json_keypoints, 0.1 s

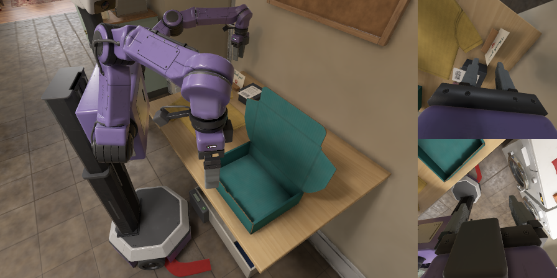R 334 -435 380, 0 0 -100, 0 -100 0, 94. L 603 430 200, -3 -1 -100, 74 67 -3, 39. Base. Camera 294 -770 795, 9 70 -71, 99 -12 0
{"right": {"points": [334.1, -435.4, 499.8, 334.2, -378.4, 379.8, 334.2, -492.4, 379.8]}, "left": {"points": [605.8, 432.1, 319.8, 624.6, 450.3, 199.1, 581.0, 410.6, 200.7]}, "base": [0.0, 0.0, 0.000]}

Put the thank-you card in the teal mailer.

{"right": {"points": [334.5, -435.7, 499.6, 334.5, -378.7, 379.6, 334.4, -492.7, 379.6]}, "left": {"points": [613.1, 444.9, 295.6, 634.7, 458.1, 174.7, 584.4, 427.6, 176.7]}, "base": [0.1, 0.0, 0.000]}
